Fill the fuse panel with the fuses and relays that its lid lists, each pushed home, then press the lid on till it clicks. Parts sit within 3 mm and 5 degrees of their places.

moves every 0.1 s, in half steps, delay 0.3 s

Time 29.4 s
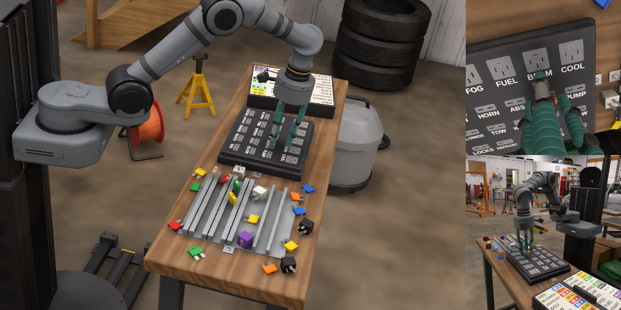C533 R555711602491600503529505404041e507619586

R426492407499502496500e429450430
R421508405499502496500
R423518404499500496500
R424522408499500498500
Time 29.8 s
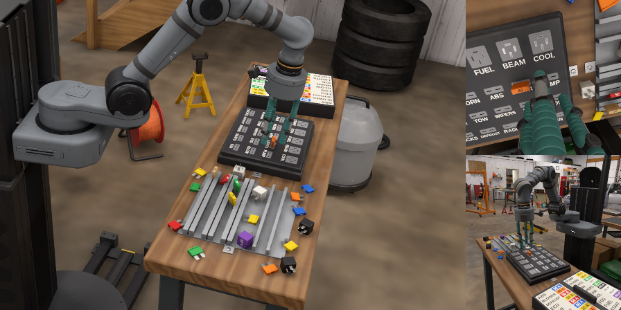C533 R549705595493600502528504404045e499612580

R431526418498502499500
R443528429498502499500
R464524457
R480520477
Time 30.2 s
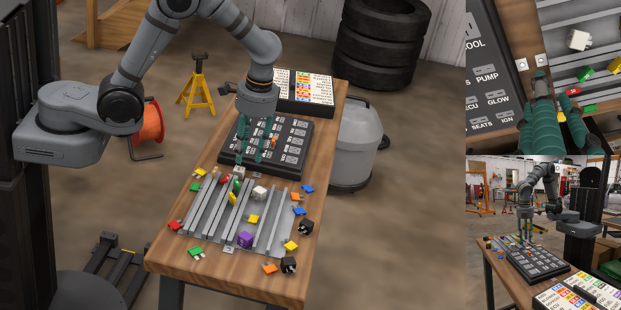C533 R530708572498600502528502404045e483604566

R493512492
hold
R500500500
hold
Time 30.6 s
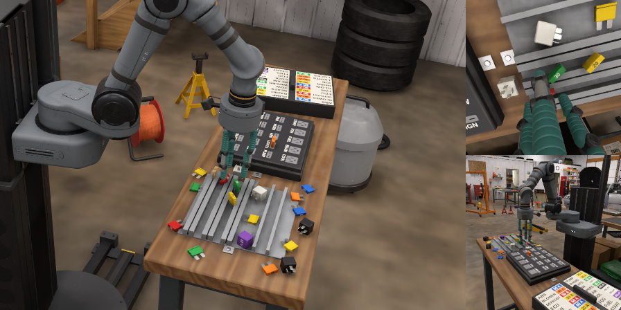C533 R523713563499600501527501404045e478602560

R500504500499500498500
R500514500499498498500
R498524501
R498526501498498501500
R500522500
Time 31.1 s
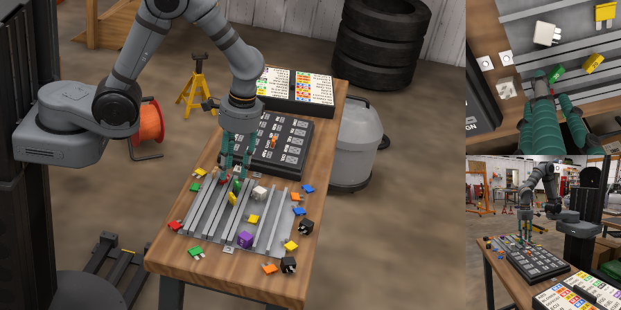C533 R523714563499600501527501404045e478602560

R500510500499500498500
hold
R500500500
R500500500500500500478
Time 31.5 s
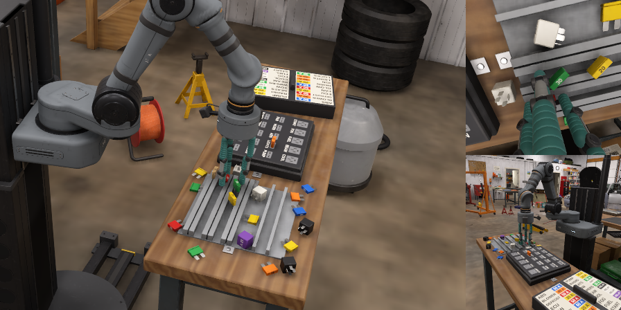C533 R523719563499600500528500404045e481604561

hold
hold
hold
hold
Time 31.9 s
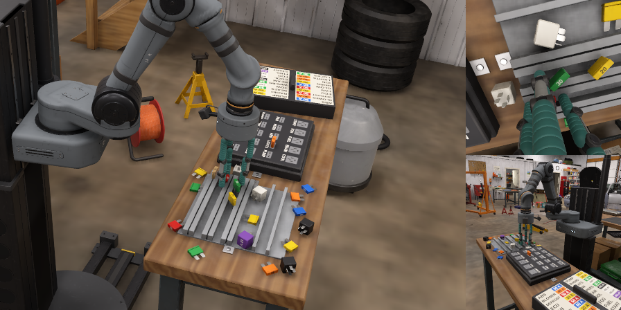C533 R523719563500600500528500404044e481604561

hold
hold
hold
hold
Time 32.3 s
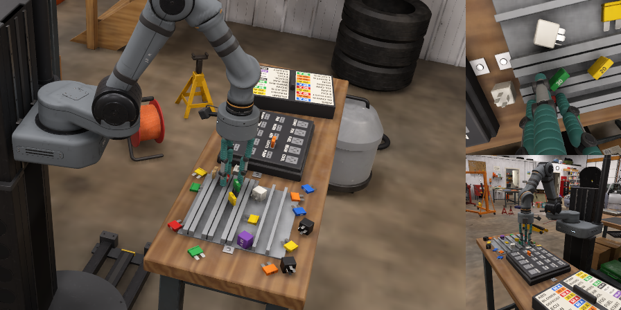C533 R523719563500600500528500404035e481603561

hold
R500482500
R501464504
R507452517499500496500
